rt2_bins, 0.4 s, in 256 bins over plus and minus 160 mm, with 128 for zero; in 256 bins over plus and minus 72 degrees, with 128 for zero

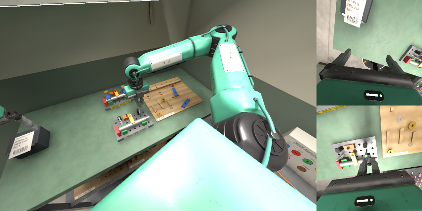R 489 -228 1012, 0 -1 -100, -20 -98 1, 14. L 567 238 1093, 0 0 -100, 0 -100 0, 110. Base. Head -40 48. Camera 116 -50 1444, 51 -43 -75, -64 -77 0

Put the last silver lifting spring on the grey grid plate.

0 129 137 123 128 128 128 255 128 128 128 128 128 128 0 128 128 128 128 128
